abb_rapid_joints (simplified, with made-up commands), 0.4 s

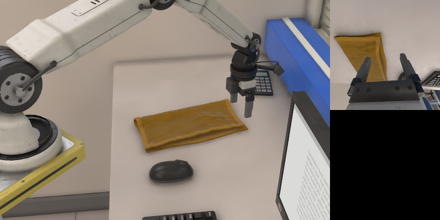R joints 10 70 61 0 49 19, 687 -104 99, 0 0 -100, -49 -87 0, 68. Camera -187 -602 758, 62 55 -56, 65 -76 -3
MoveAbsJ [10.2,70.0,60.9,0.1,49.0,18.8], v10, fine, tool0;
g_MoveTo 67.9;

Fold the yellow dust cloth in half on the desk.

MoveAbsJ [6.0,63.2,66.6,0.1,50.1,23.1], v200, fine, tool0;
g_MoveTo 68.0;
